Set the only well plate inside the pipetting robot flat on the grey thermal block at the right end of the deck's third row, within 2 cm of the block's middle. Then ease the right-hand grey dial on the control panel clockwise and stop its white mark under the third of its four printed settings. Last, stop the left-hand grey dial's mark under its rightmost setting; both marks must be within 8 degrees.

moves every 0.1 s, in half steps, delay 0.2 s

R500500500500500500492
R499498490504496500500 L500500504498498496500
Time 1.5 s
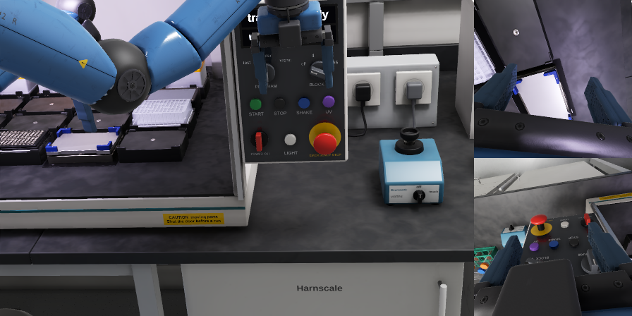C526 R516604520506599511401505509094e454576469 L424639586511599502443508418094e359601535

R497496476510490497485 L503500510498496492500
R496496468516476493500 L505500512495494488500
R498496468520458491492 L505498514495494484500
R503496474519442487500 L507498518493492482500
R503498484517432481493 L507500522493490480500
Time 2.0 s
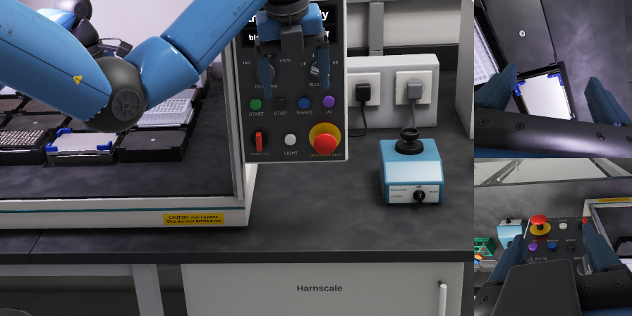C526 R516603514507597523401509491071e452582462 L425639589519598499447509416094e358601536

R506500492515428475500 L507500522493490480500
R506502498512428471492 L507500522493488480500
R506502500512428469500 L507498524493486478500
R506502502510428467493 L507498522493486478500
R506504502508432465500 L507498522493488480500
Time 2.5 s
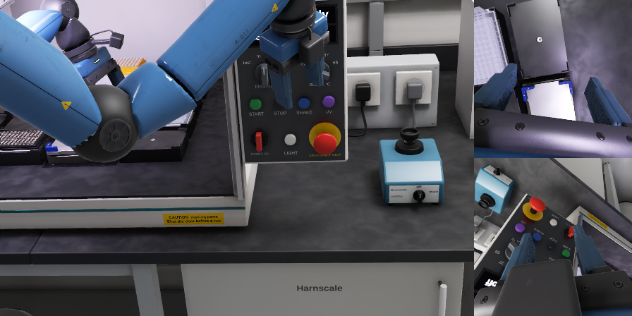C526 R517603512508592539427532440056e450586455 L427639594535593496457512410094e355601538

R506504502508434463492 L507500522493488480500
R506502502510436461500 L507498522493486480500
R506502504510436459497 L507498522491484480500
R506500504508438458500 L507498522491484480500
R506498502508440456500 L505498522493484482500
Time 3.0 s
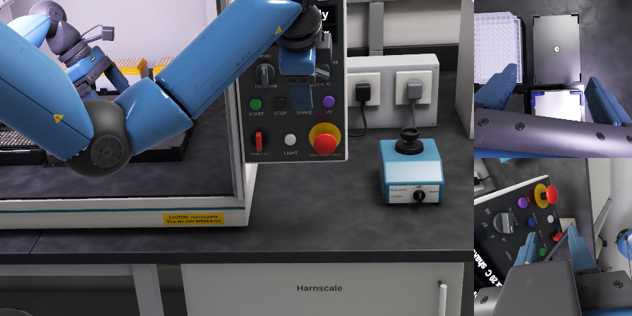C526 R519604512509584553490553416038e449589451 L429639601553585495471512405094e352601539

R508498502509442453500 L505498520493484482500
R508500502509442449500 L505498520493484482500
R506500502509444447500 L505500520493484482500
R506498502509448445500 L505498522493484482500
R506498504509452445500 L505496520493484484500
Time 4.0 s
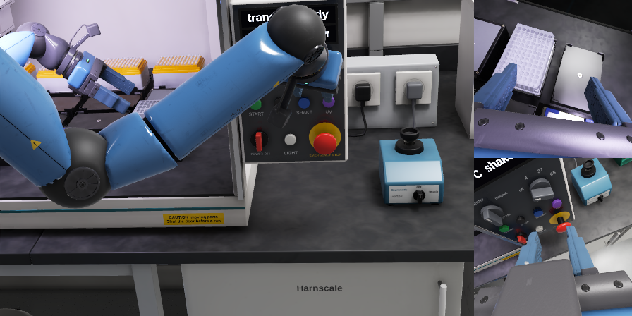C526 R523604514517561577596508472038e443595443 L432638612577563504503503400094e348602540

R504498500502482468500 L502498508498494492500
L500500504
hold
hold
hold
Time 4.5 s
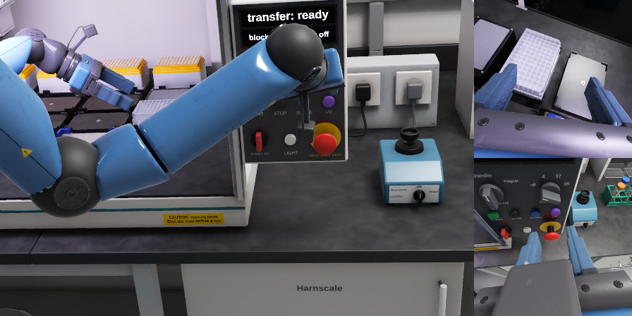C526 R524603514521554582597479489038e440597441 L433638614581559508509500400094e347602539

R498498500
hold
Re502510500 L500498500e500510500
Re504516502 Le500518500
Re506518502 L500498500e500522500
R502496500e508518502 Le500522500
Re508522502 Le500526502
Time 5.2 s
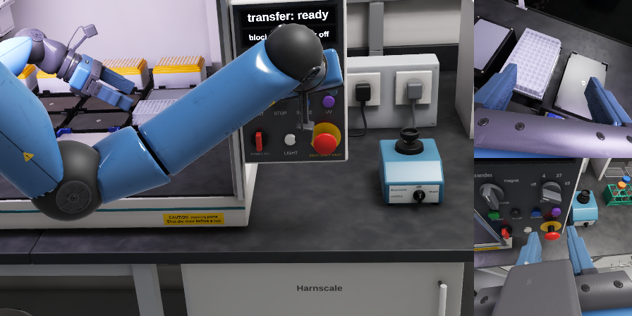C526 R524603514521554582597479489038e441599441 L433638614581559508509500400094e347605539

Re510524503 Le502530502
Re510528503 Le502534502
Re512530503 L500496500e502536504
R500498500e514530503 Le502536506
Re514530505 Le504536506
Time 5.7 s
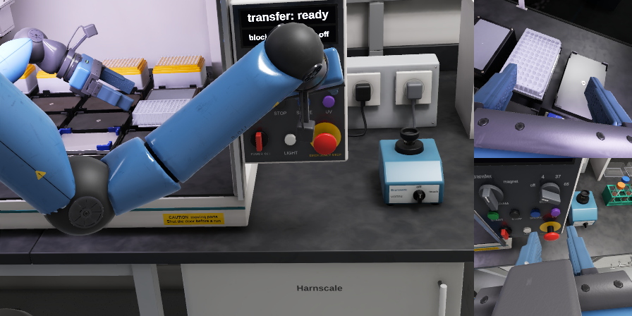C526 R524603514521554582597479489038e444606442 L433638614581559508509500400094e347614540

Re514530505 Le504536506
Re516530505 Le504536508
Re516528505 Le504536508
Re516528505 Le504536508
Re516528505 Le505536510
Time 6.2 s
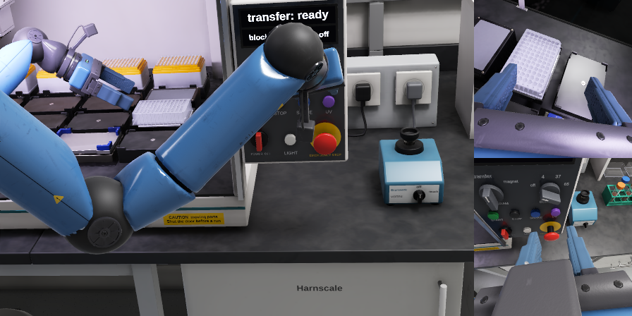C526 R524603514521554582597479489038e447613444 L433638614581559508509500400094e348622541

Re516528505 Le507536512
Re518526505 L500500500e507536512
Re518526505 Le507534512
Re518526505 Le507534512
Re518524505 Le507534514
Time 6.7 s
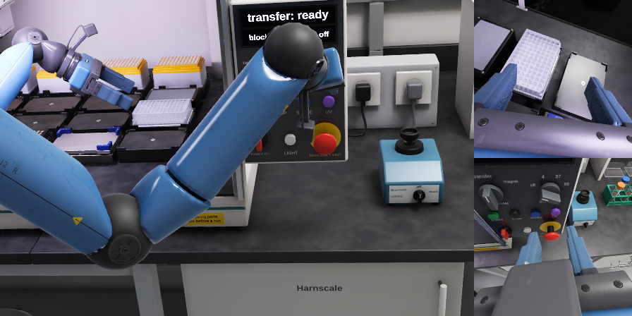C526 R524603514521554582597479489038e452620445 L433638614581559508509500400094e349632544

R500500500e516522505 Le507530514
Re512516503 Le507522510
Re508514504 L500500500e504516508
Re506510502 Le504514506
hold
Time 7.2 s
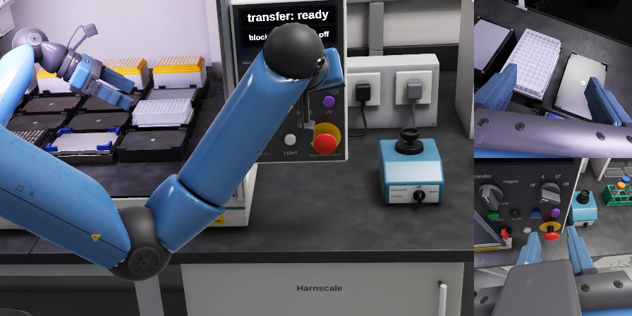C526 R524603514521554582597479489038e457626447 L433638614581559508509500400094e351641548

Re502506500 Le502506502
hold
hold
R500500500
hold
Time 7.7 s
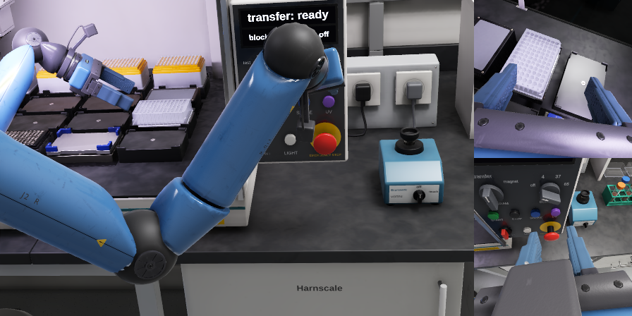C526 R524603514521554582597479489038e458627447 L433638614581559508509500400094e352643548

hold
L501506516500508502500
L504510532500516506500
L504510542500520508500
L506512544500520508500
L504510538500518506500
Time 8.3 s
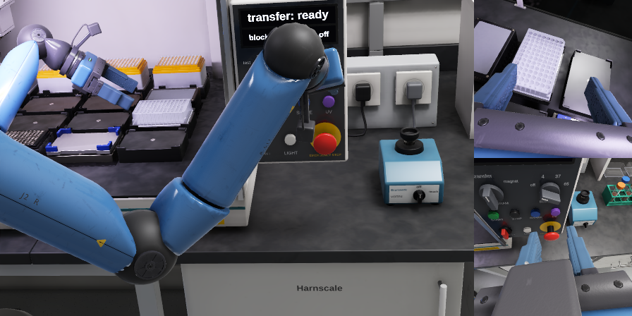C526 R524603514521554582597479489038e458627447 L434640620579562500499500400094e354638556

L502506530500514504500
L501502516500508504500
hold
L500500498500500500500
hold
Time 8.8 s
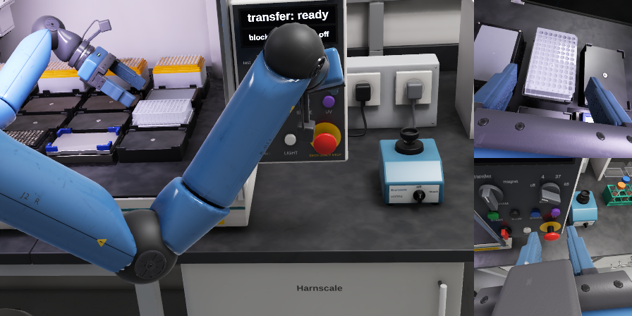C526 R524603514521554582597479489038e458627447 L434641626576565491488500401094e357631564

L500502500
L510516499
L522532497
L526540495
L524536495
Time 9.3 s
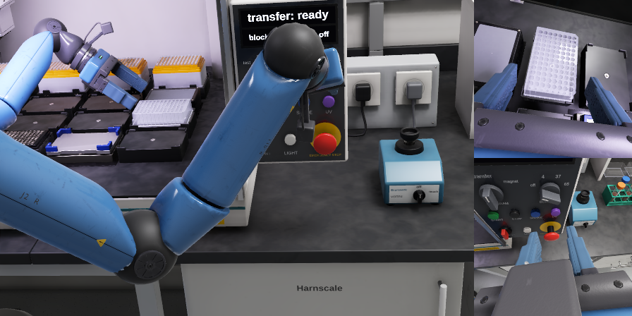C526 R524603514521554582597479489038e458627447 L436644626576564491488500401094e357632564

L518528497
L512520497
L506510498
hold
L500498500
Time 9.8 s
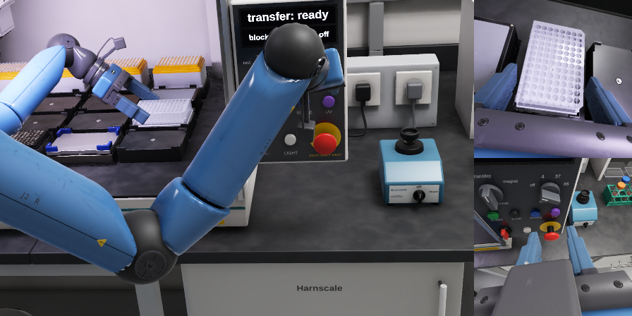C526 R524603514521554582597479489038e458627447 L441652625576564491488500401094e359632562

L500498500500500500494
hold
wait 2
L500498500500500500494
hold
L500500498500500500494
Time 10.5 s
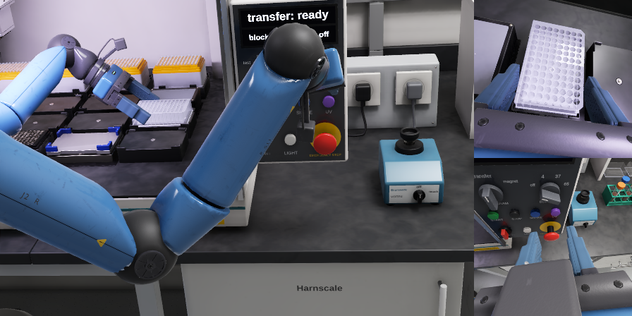C526 R524603514521554582597479489038e458627447 L441652625576564491488500401088e359632562

hold
L498500498500500500494
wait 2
L500482498
L500464502
L501454522
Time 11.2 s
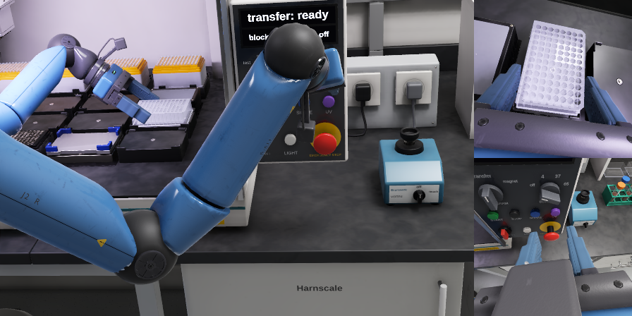C526 R524603514521554582597479489038e458627447 L441652625576564491488500401084e359632562

L503458546
L506474568500498498500
L506492580
L506502580
L506504574
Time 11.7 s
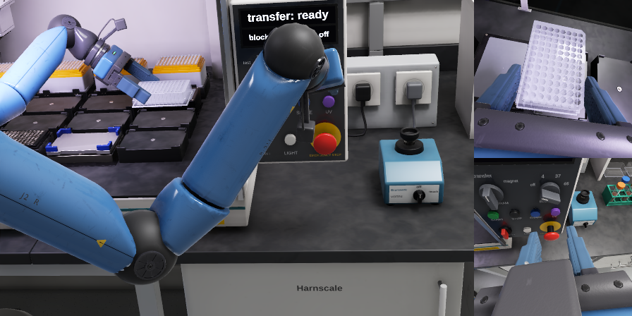C526 R524603514521554582597479489038e458627447 L442643634576564491489500401084e362624570

L505510554
L502514536
L499512518
L498504506
hold
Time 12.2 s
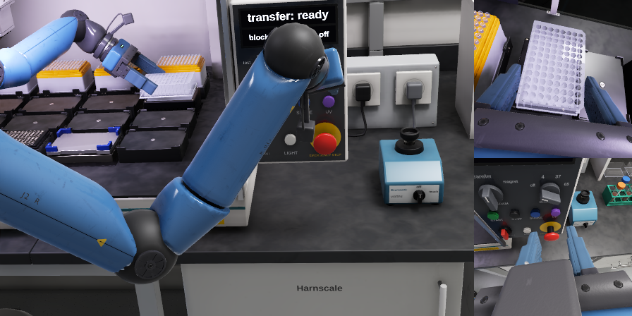C526 R524603514521554582597479489038e458627447 L444645651577564491489500401084e365606583

hold
hold
hold
L500506500
L500512500
L500512500
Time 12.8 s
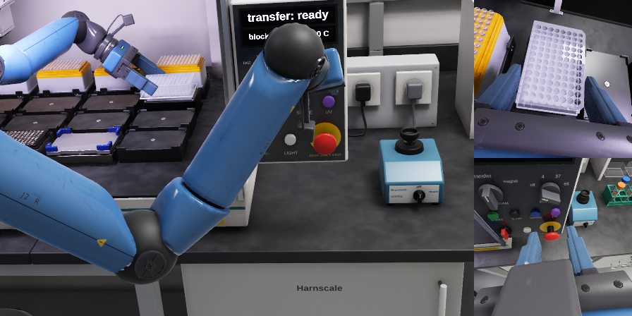C526 R524603514521554582597479489038e458627447 L444646652576564492489500401084e365605584

L500510500500500500510
hold
L498502498
hold
hold
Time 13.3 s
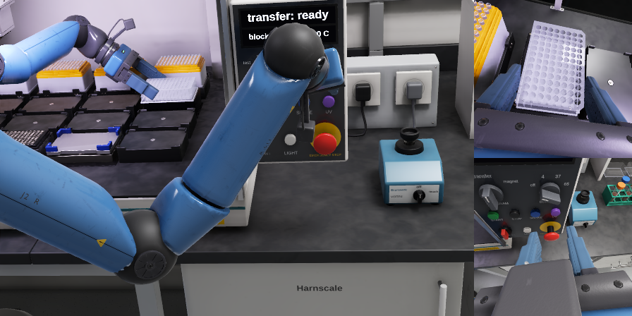C526 R524603514521554582597479489038e458627447 L444648652576564492489500401087e365604584

hold
hold
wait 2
R500500504499500488487 L492478500
R503500510499500478500 L482456499
R503500512496500472500 L475442489500496500500
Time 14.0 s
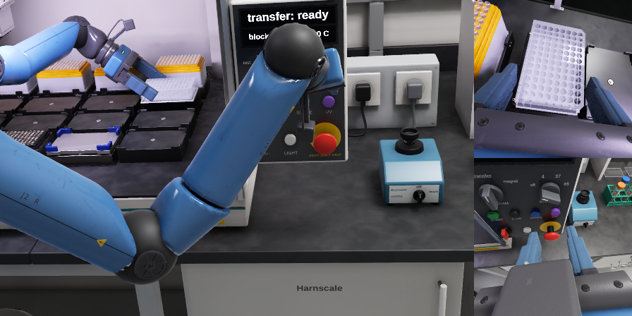C526 R524603514521554582597478489038e458627447 L444648652576564491489500401094e365604584

R505498514496500468500 L474434473500492498500
R505500514498500466500 L479438453500486496500
R505500514498500466500 L486446437500482496500
R505500514496500466500 L491458438500484498500
R505500514496500466500 L493468450500488498500
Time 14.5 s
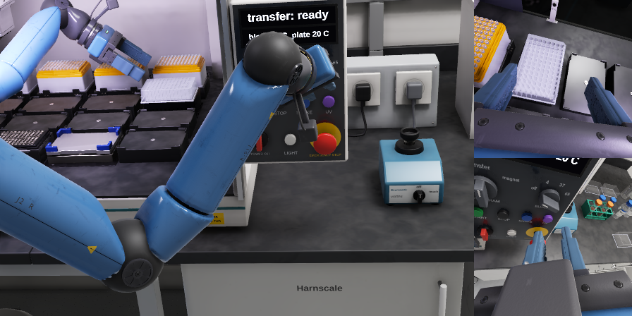C526 R526604518536547580587451490025e453631449 L437633645578563498498500400094e361617577

R505498514496500466500 L496482472500492498500
R505500516496500466500
R503500516496500466500
R503498516496500466500
R505496514498500468500
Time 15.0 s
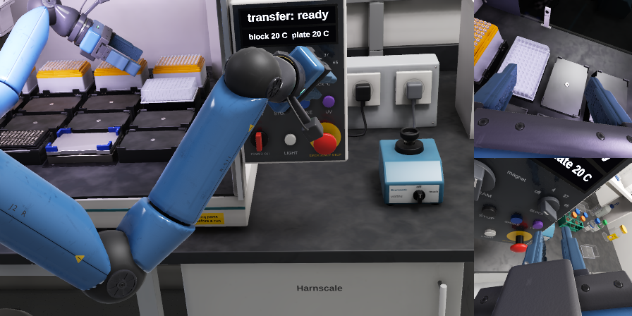C526 R527604522549537579567426493025e446636450 L436627636578562505506500400094e359627569

R503498514498500468500
R503500512496500470500
R503498510497500476500
R500498506499500486500
hold
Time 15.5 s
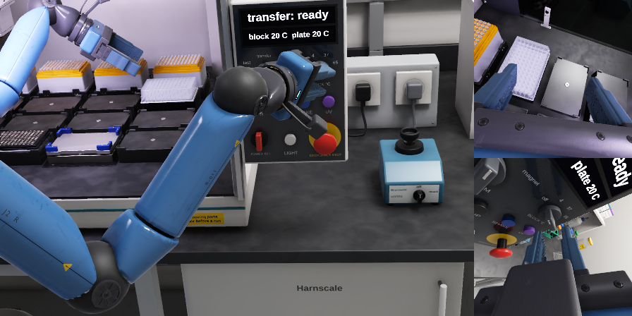C526 R528603526559522578541409495025e439640450 L436627636578562505506500400094e359627569

hold
hold
R500500508500502502500
R503498518
R503498520
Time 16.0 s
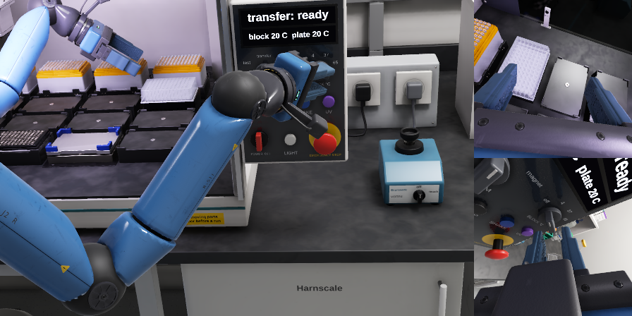C526 R528603527559521578539408495025e439640450 L436627636578562505506500400094e359627569

R501500516500500502500
R500500508 L500500498
hold
hold
R500498498500500500475
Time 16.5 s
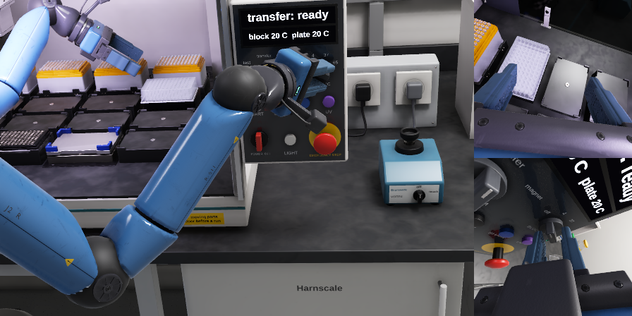C526 R529603530559522577540408495025e440639452 L436627636578562505506500400094e359627569

R500498500
hold
hold
hold
hold
hold
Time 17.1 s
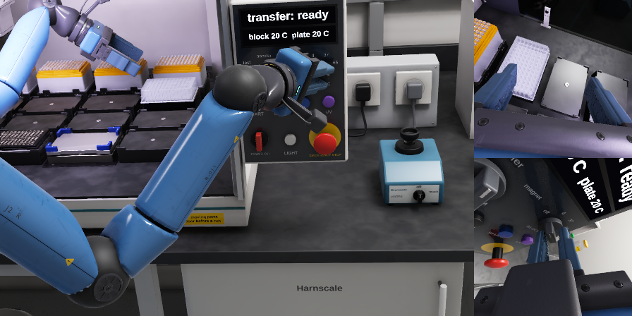C526 R529603530559522577540409495012e440639452 L436627636578562505506500400094e359627569

hold
R500496498501500510500
R500498498503500522500
R500498498504502530500
R500498498504502534500
R500498498504500536500
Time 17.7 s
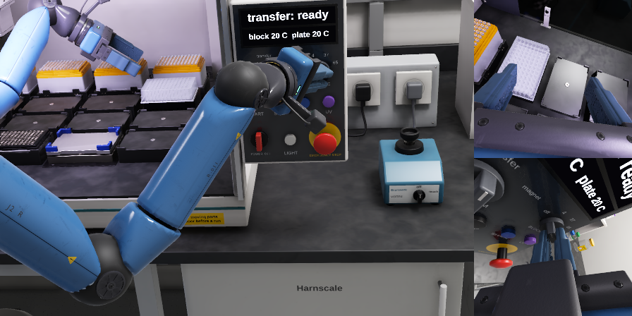C526 R529604530557526578547412494010e441638452 L436627636578562505506500400094e359627569

R500498498504500536500
R500498498504500536500
R500496498504502536500
R500496498504502536500
R500496498504500536500
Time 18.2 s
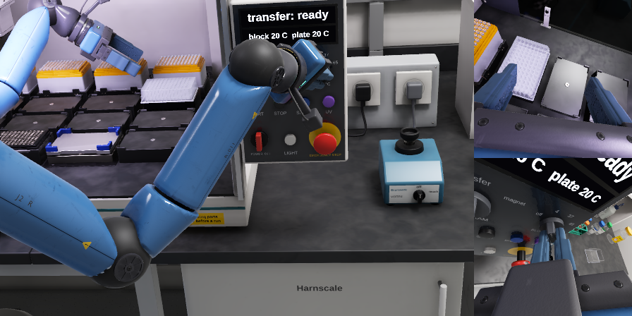C526 R528604530546540579574433491010e448633454 L436627636578562505506500400094e359627569

R500496498504500536500
R500496498504502536500
R500496498504502536500
R500496498504500536500
R500496498504500536500
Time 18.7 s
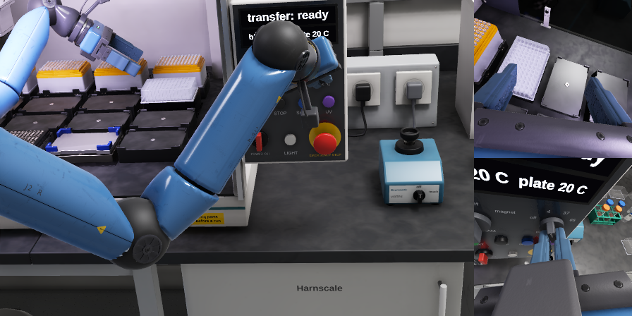C526 R528604530530550581592462489010e455627455 L436627636578562505506500400094e359627569

R500496498504502538500
R500496498504502538500
R500496498504500536500
R500496498504500536500
R500496498504500536500
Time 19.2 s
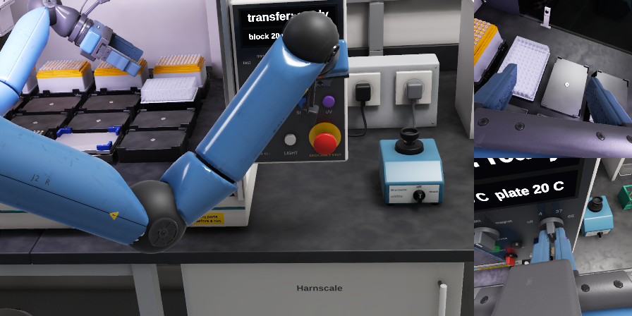C526 R527605530510555583599500488010e463619455 L436627636578562505506500400094e359627569

R500496498504500534500
R500494498504500532500
R500496498503500526500
R500496498501500520500
R502496498501500512500
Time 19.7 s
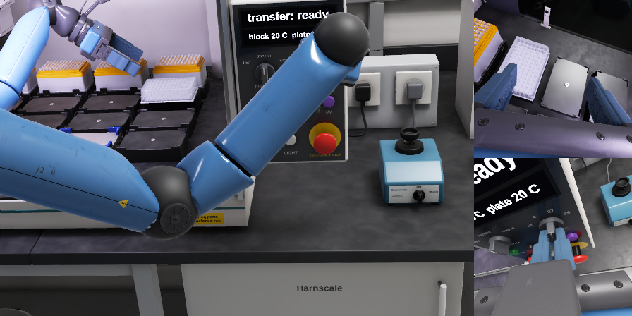C526 R526605530494552585595529489010e467615455 L436627636578562505506500400094e359627569

hold
R502496498
hold
R502496498500500500516
hold
hold
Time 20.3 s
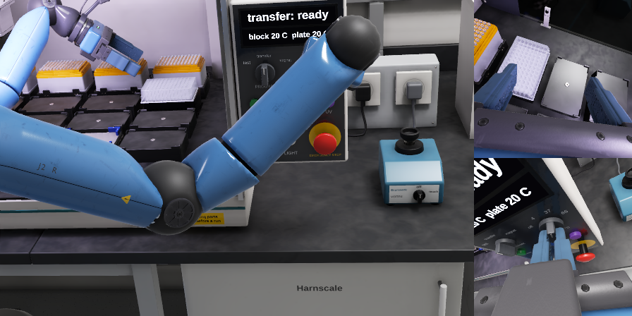C526 R526604530489550586592538489010e468614454 L436627636578562505506500400094e359627569

hold
R498500496
R491500480500500498500
R482500463498500492500
R460500470497500480500
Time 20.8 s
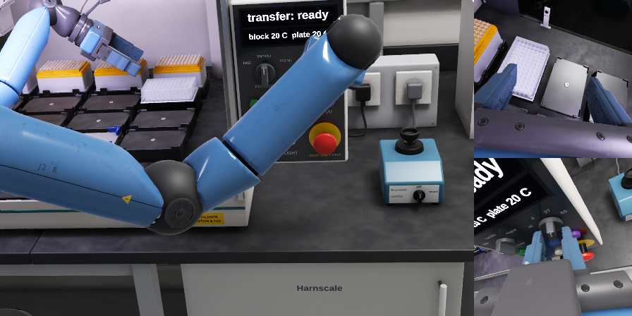C526 R526604528490551586592537489026e468614453 L436627636578562505506500400094e359627569

R439500489496500470500
R428500504496500464500
R429500512496500464500
R437500522496500468500
R454498529497500474500
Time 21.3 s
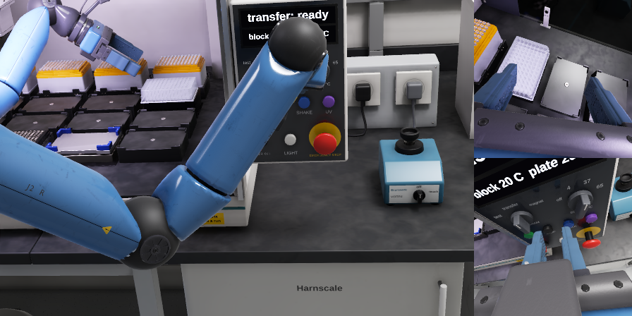C526 R511604526505554584599510488026e455628453 L436627636578562505506500400094e359627569

R476498531499498486500
R494500530500498496500
R501500518
hold
hold
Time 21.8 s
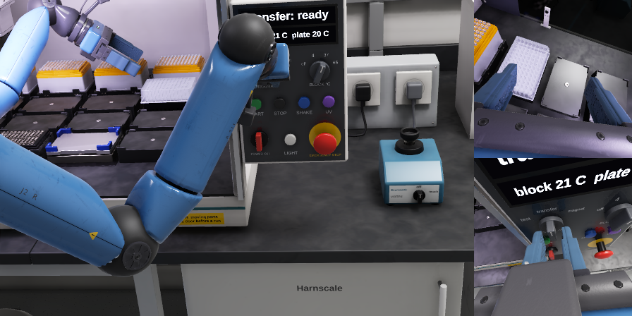C526 R504604533511555583599498488026e450630456 L436627636578562505506500400094e359627569

R500500498500500500474
hold
R500500500
hold
hold
hold
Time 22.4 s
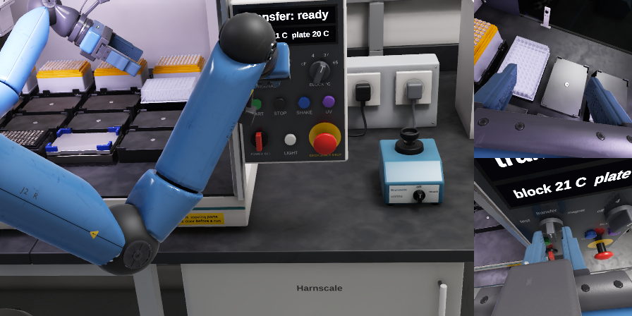C526 R504604533511555583599498488026e450630457 L436627636578562505506500400094e359627569

hold
hold
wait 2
R502498500503500510500
R500498500503502522500
R500498500504502532500
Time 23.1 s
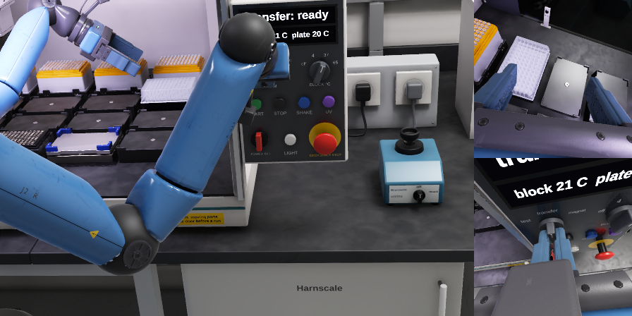C526 R504604533509555583599501488010e451630457 L436627636578562505506500400094e359627569

R500498500504500538500
R500498500504500538500
R500498500504502538500
R500498500504502538500
R500498500504500538500
